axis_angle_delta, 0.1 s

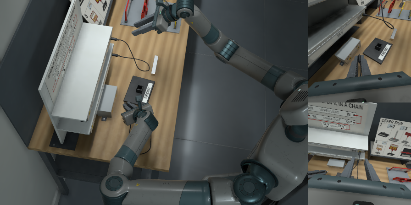R 827 -118 1170, 67 36 -65, 48 -88 0, 38. L 705 97 916, 68 -31 -66, -41 -91 1, 11. Base. Camera 149 732 2371, 28 -43 -86, -79 -61 5

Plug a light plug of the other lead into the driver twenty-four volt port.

right position: 0.0 0.0 0.0
left position: 1.2 -1.9 0.7; rotation: 0.01 -0.04 1.00 12.0; gripper: 0.0
base: 0.0 0.0 0.0
